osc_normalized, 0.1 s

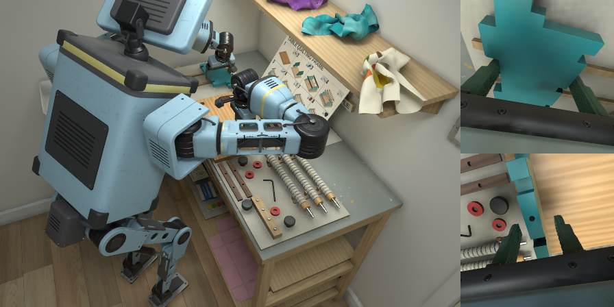R 374 -212 111, 0 0 -100, 44 90 0, 50. L 671 163 35, 15 31 -94, -90 43 0, 100. Base. Camera -424 -800 992, 55 44 -71, 65 -76 3

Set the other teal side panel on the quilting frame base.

[-0.001, 0.000, 0.050, 0.000, 0.000, 0.000, 0.09, -0.004, -0.005, 0.062, 0.000, 0.000, 0.000, -0.63, 0.000, 0.000, 0.000]
